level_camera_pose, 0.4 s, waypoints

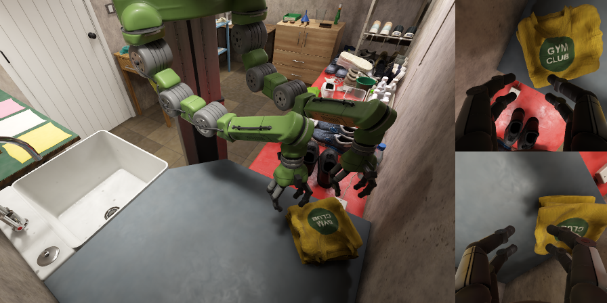R 163 594 385, 4 98 -19, 98 0 20, 51, tips 19 -34 147, 18 33 146, -18 34 147, -18 -34 147. L 360 591 422, -2 98 -19, -99 0 11, 52, tips 18 34 147, 18 -34 147, -18 -34 147, -18 34 147. Base. Camera 1621, -3 69 72, 100 5 0
R541648346504598481598500520051t500500500i500500500m500500500r500500500 L590648355498598481401500511052t500500500i500500500m500500500r500500500 B500500500

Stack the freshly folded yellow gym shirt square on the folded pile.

R536649351504598482598500520062t500496500i500505500m500505500r500495500 L587647359498598482400500508062t500504500i500495500m500495500r500505500
